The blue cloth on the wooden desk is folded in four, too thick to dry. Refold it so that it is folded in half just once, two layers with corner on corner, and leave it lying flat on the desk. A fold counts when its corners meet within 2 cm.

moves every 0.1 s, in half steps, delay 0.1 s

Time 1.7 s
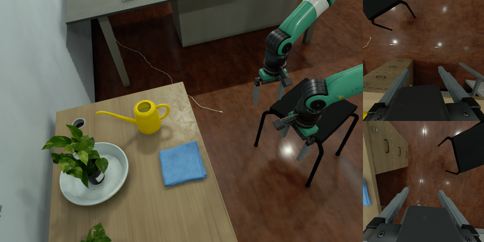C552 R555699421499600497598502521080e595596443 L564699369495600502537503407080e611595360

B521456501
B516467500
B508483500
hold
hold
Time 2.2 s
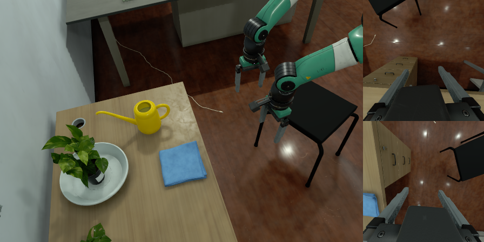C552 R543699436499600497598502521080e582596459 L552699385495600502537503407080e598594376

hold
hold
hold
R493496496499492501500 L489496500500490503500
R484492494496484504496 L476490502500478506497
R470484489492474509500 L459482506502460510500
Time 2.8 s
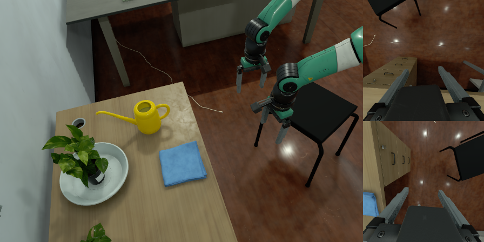C552 R544699435499600497598502522080e582596459 L553699384495600502538503408080e598594376

R460478485491464513494 L447474508503444514497
R445468480488452519500 L432466509506428517500
R434460477488442525496 L420456511508414521497
R427454479489436530500 L413450512514406523500
R426450483492434533496 L410446515518402525496
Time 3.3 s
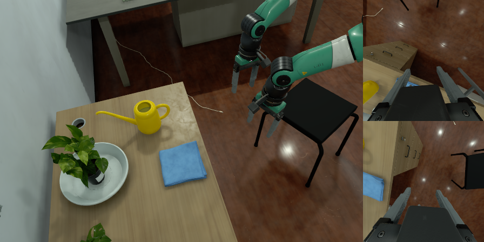C552 R534694431491599489587514547067e583596460 L541694385485599500572511431071e597594376

R426446486494434536500 L410442515522402526500
R426440489497436538496 L412438517527402527497
R426436492500436541500 L416434518529402527500
R429434495505436542496 L419434518534404528497
R431430499508438545500 L420430519538404527500
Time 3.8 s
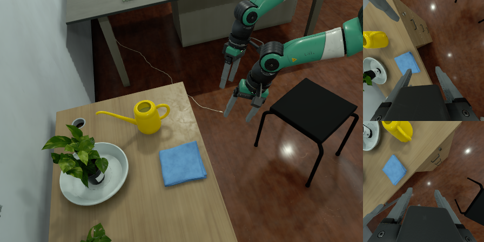C552 R519682429474594476550534580059e585597463 L523681388467594499594533497064e595593378

R431426502512440546496 L422428520542406528497
R435422506513440548500 L426424519548408528500
R437420510518442549496 L430422520549410529497
R441420514519444550500 L433420520554412527500
R445420515522448550497 L437422521554418527497
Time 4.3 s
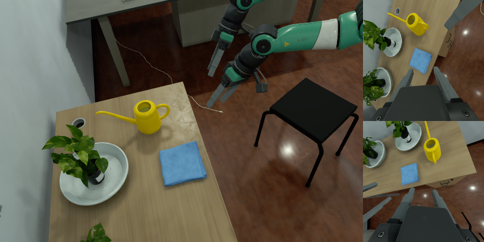C552 R505667429457584468498535594047e587597465 L506666392449586498564539566055e593592379

R451424515523454549500 L444426519553426525500
R458432513523460543500 L453434516549436523500
R468442514521468536500 L462442514543446518500
R475452512518474530500 L471452511537456515500
R481462509514480523500 L478464509527468512500
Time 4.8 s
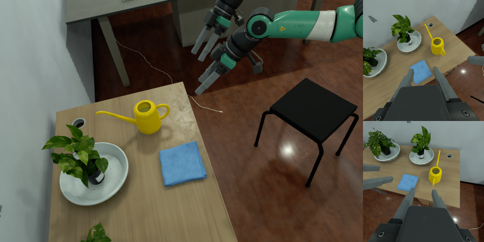C552 R495651432442573463458512590044e589598467 L495651396436577498514514598052e592592381

R486474506511486518497 L483474506522478509497
R490484505 L490486505512488505497
L494492500506494503497
hold
hold
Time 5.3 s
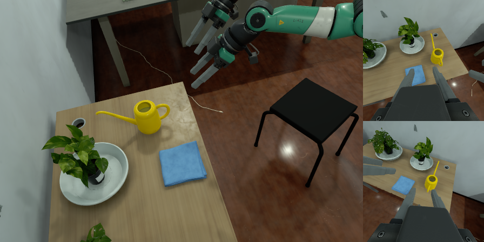C552 R492646434437568463449500586041e590598467 L492645398432573498497500600049e591591381

L500500500
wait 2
L500502500
R500506500e500508500 L500508500e500508500
R500516500e500516500 L500516500e500518500
R500528500e500528500 L500528500e500530500
R500538500e500538500 L500536500e500538500
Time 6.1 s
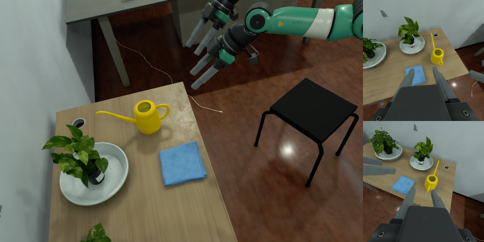C552 R492647434437568463449500586041e590599467 L492647398432573498497500600049e591592381

R500546500e500546500 L500548500e500546500
R500556500e500552500 L500556500e500552500
R500564500e500554500 L500564500e500554500
R500564500e500554500 L500564500e500554500
R500558500e500554500 L500558500e500554500
